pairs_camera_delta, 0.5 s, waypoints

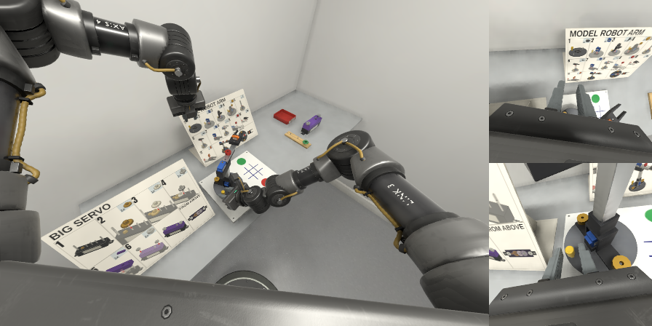R -90 131 719, -64 3 77, 60 -61 52, 30. L -210 -177 632, -21 21 96, 91 -32 27, 24. Base. Head 5 50. Camera 726, 0 -64 -77

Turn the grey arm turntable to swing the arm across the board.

R: position x=+24 y=+1 z=-22 rotation rx=+0.0 ry=+0.4 rz=-0.3 grip=-1 | L: position x=+0 y=+0 z=+0 | base forward=+0 left=+0 turn_left=+0.0
